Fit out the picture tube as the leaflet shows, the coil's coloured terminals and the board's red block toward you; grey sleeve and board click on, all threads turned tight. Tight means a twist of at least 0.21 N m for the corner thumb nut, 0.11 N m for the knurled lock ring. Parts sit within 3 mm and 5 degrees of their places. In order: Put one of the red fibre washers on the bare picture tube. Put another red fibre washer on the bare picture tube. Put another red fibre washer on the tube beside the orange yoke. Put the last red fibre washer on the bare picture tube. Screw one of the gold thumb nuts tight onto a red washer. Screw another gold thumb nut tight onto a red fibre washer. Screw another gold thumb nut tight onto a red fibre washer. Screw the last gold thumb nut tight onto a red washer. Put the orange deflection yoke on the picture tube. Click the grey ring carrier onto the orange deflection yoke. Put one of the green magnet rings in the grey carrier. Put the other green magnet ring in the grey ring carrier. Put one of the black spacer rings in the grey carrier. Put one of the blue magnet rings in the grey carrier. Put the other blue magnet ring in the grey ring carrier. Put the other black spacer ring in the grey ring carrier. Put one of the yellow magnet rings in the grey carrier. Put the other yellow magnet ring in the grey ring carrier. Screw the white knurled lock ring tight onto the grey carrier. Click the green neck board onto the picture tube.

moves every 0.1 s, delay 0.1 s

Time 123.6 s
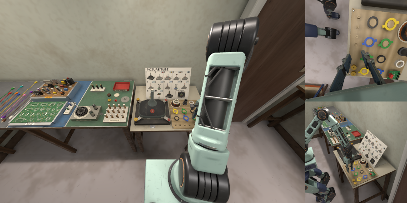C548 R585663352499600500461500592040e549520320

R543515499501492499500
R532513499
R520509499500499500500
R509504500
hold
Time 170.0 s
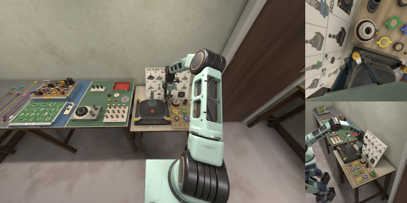C548 R532663410499600500546501411027e549544339

R501502500500553500500
R501502500500553499500
R501502500499553499500
R501502500499553499500
R501502500500553499500
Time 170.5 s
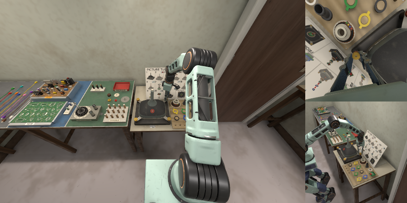C548 R532663410499600500450500413027e541542339

R501502499500554499500
R501502500500553500500
R501502500500553500500
R500502500499553499500
R500502500499553499500
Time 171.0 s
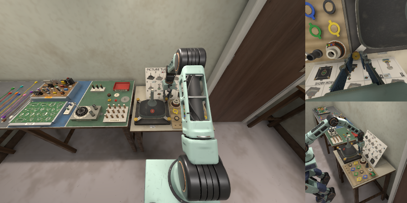C548 R532663410499600501400499495027e532541339

R500502500500553500500
R501502500500553500500
R500502500500553499500
R500502500500553499500
R500502500500554499500
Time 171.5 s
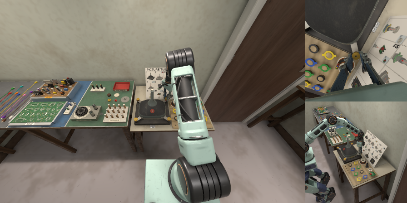C548 R532663410499600500441499581027e523542339

R500502500500554500500
R500502500500553500500
R500502500500553500500
R500502500500553499500
R500502500499553499500
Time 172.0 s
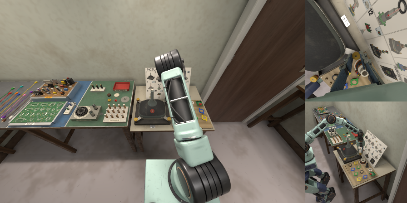C548 R532664410499600501536500593027e514545339

R500502500499552500500
R501502500500553500500
R501502500500553499500
R501502500500553499500
R501502500500550500500
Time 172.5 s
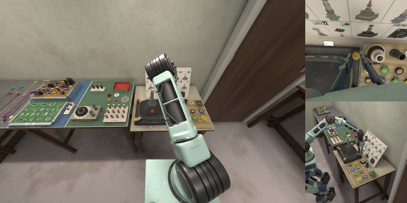C548 R532664410500600500598500521027e507549339

R501502500500531499500
R501502500500512499500
hold
hold
R501502500500500500510
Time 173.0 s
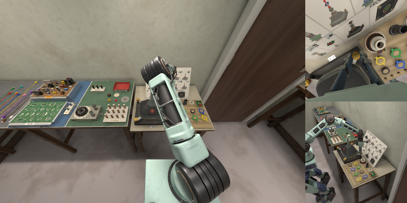C548 R532664410500600500596500473027e504551338

hold
hold
hold
R499500500500496500500
R500500500500478500500
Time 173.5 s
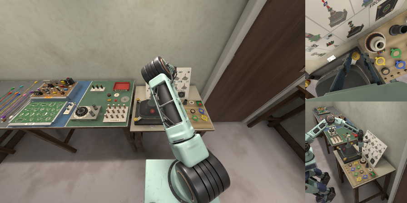C548 R532664410500600500596500473037e504552338

R500500500500459500500
R500500500500450500500
R500500500500448500500
R500500500500448500500e510494500
R500500500500448500500
